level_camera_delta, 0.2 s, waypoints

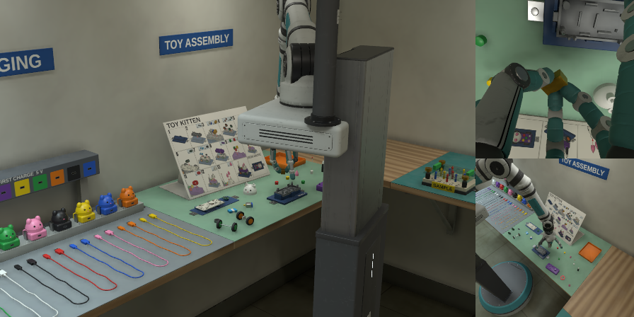R 171 728 2153, 0 100 0, -100 0 1, 13, tips 0 -15 147, 96 -31 142, 8 12 146, -8 12 147, -90 -29 144. Base. Camera 811, 0 30 95, 100 0 0

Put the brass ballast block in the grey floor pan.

R512500477500464500487t500512493i500500500m497491496r503489495l501500500 B500500500
